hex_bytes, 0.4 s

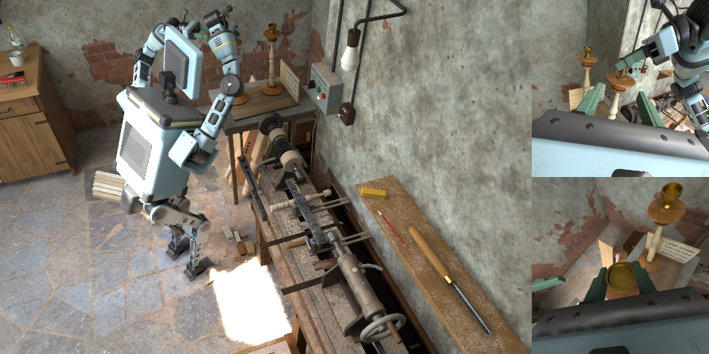R -169 1003 1944, 34 66 67, 90 0 -44, 43. L -294 1025 1985, 95 3 -33, -33 2 -95, 60. Base. Camera 2450, 0 72 69, 100 1 0

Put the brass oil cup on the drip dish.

7CD7FD830800800800B2D80080080080080080073F800800800
